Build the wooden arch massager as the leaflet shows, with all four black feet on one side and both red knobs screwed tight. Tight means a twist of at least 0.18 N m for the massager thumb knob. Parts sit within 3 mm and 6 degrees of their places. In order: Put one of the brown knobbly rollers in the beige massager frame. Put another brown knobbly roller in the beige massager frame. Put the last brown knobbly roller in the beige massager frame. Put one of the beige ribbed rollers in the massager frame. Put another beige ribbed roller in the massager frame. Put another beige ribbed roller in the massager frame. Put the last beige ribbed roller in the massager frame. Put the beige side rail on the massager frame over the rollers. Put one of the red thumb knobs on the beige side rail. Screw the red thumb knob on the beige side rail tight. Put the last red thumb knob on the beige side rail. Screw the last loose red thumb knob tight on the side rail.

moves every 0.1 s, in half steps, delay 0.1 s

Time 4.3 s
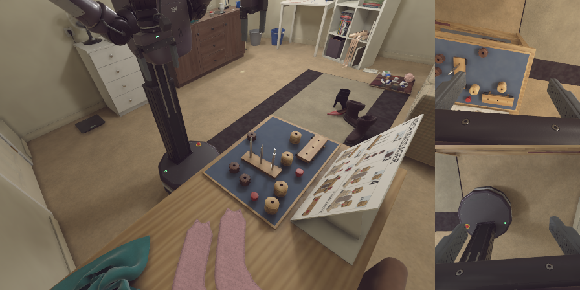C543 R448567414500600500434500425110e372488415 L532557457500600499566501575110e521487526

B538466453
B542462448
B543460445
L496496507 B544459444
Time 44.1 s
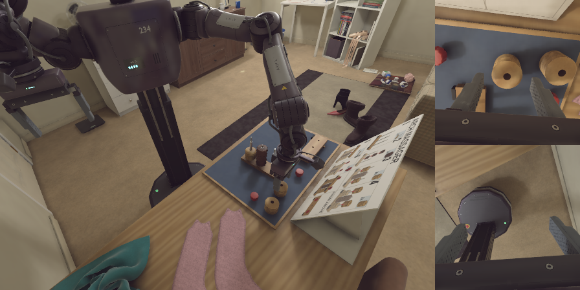C543 R402567349500600501410500457110e333489382 L546647354500600500431500428062e535544421

L499532504
L499522502
L497512503
hold
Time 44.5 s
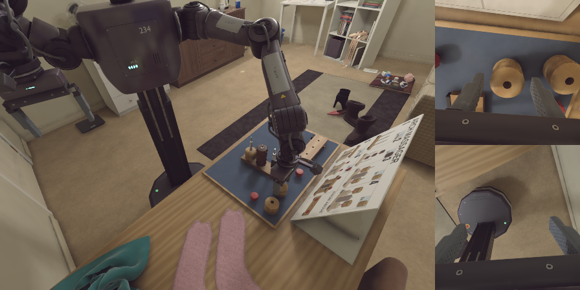C543 R402567349500600501410500457110e333489382 L546653355500600500431500428062e534547420

hold
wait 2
L499498502500500500460
L499498502500500500460
L499498502500500500460
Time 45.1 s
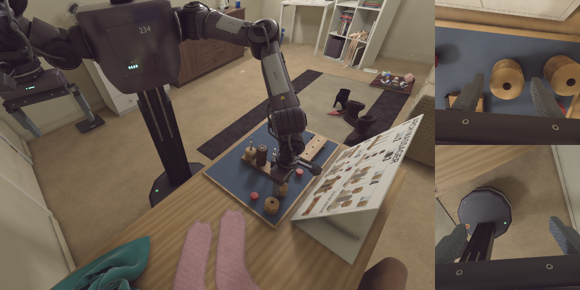C543 R402567349500600501410500457110e333489382 L546653354500600500431500428062e534548420

hold
hold
L499498504500500500460
L499498504500500500460
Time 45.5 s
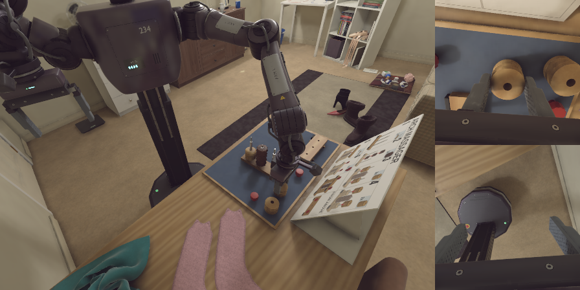C543 R402567349500600501410500457110e333489382 L546653354500600500431500428044e534548420

L499498504500500500490
L499498502500500500490
L499498502500500500490
hold
hold
